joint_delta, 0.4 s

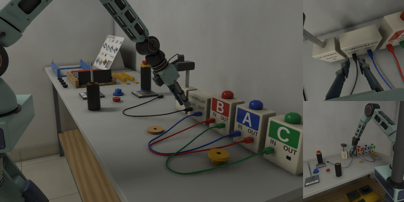R joints -28 40 -7 100 -4 5 13, 656 236 927, 56 15 -82, 26 -97 0, 30. Torso joints 374. Base. Camera 330 -764 1244, 18 94 -29, 98 -19 0

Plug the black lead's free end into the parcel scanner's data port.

R395459483525499518515500 B500500500
